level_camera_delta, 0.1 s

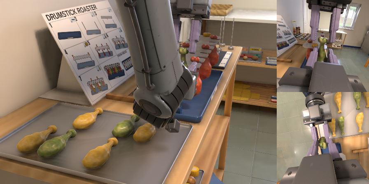R 104 179 751, -12 94 -32, -93 0 37, 33. L 110 227 750, 37 -6 93, 93 6 -37, 31. Base. Camera 397, 0 36 93, 100 0 0

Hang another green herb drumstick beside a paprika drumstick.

R500500500500500500494 L500500500500500500496 B500500500
